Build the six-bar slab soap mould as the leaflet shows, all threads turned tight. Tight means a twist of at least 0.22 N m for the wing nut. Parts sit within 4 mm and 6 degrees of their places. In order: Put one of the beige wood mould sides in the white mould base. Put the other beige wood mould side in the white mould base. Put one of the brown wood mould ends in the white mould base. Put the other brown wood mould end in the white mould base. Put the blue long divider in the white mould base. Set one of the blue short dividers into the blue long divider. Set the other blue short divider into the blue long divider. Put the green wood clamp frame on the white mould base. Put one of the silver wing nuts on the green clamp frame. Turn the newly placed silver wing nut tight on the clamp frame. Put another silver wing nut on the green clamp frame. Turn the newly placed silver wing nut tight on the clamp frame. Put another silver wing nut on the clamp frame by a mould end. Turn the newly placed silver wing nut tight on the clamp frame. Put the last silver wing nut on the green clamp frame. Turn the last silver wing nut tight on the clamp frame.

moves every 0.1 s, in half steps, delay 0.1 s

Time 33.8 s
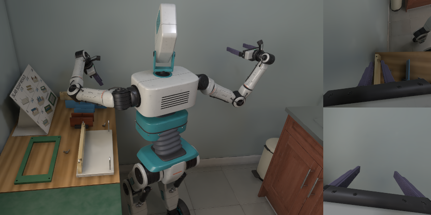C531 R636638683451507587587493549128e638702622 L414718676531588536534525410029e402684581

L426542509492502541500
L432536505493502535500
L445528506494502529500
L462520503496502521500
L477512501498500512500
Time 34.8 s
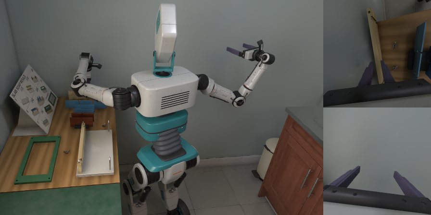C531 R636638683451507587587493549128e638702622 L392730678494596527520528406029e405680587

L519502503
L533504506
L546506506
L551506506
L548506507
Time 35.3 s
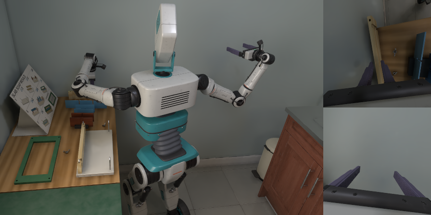C531 R636638683451507587587493549128e638702622 L401731679494596528520528406029e406682587

L537504506
L523502503
L511500501
L504500500500500500500
hold
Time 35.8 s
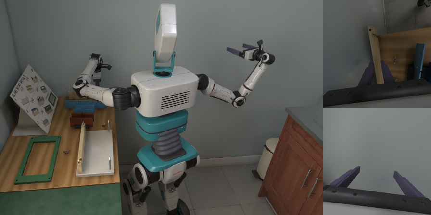C531 R636638683451507587587493549128e638702622 L408732680494596528520528406029e407683589

hold
L498508504
L499518506
L499532511
L498542512
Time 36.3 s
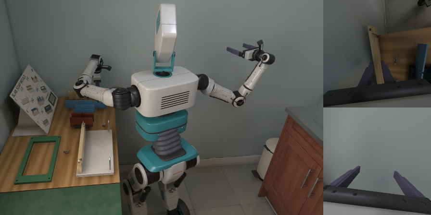C531 R636638683451507587587493549128e638702622 L408734681494596527520528406029e408683589

L496544512
L497538510
L499526506
L500514504
L499506502
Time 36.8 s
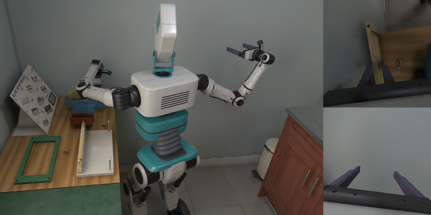C531 R636638683451507587587493549128e638702622 L407743684494596528520528406029e410687591

hold
hold
L500500500500498500471
hold
L500500500
hold
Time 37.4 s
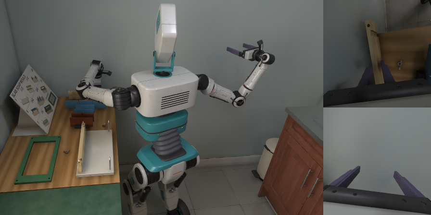C531 R636638683451507587587493549128e638702622 L407744684494596527521528406029e410687591

hold
hold
L500498500
L501494498
L500484496
L501468494
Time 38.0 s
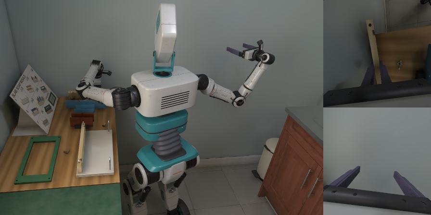C531 R636638683451507587587493549128e638702622 L407744684494596527521528406018e410687591

L505452491e495488497
L508434488
L511420483
L518412478
L525412473
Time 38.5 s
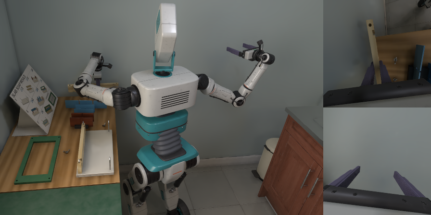C531 R636638683451507587587493549128e638702622 L409727680494596528521528406018e408682589

L536422465
L543436457
L544456455
L542472458
L533488467
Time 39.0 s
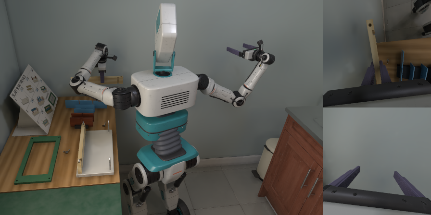C531 R636638683451507587587493549128e638702622 L418711671494596528521529407018e404676586

L523498478
L511502488
hold
hold
L499500502499502502500
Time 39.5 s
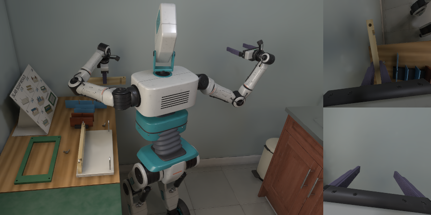C531 R636638683451507587587493549128e638702622 L423709666494596527521528406018e403676584

hold
L502498501
R498500499
R488496501498498499500
R475494501495498497500
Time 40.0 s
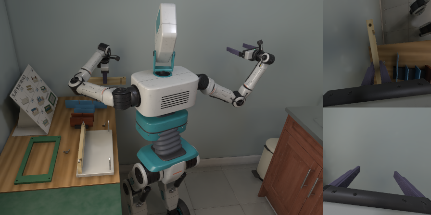C531 R636638683451507587587493549128e638702622 L424709666494596527520528406018e403676584

R451496499489496494500
R431502498484492492500
R412512500478490491500
R399524500476488490500
R397542499475488487500
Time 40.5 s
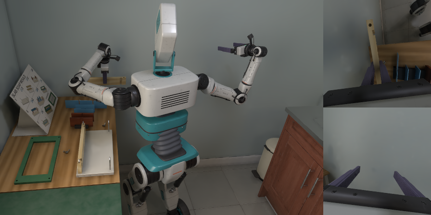C531 R621638683448520583584494554128e640698623 L424709666494596527520528406018e403676584

R403560497476488485500
R411576497476486485500
R423588496476486485500e501514476
R437598497476486485500e506514454
R449602494476486485500e503514450 Le495494497
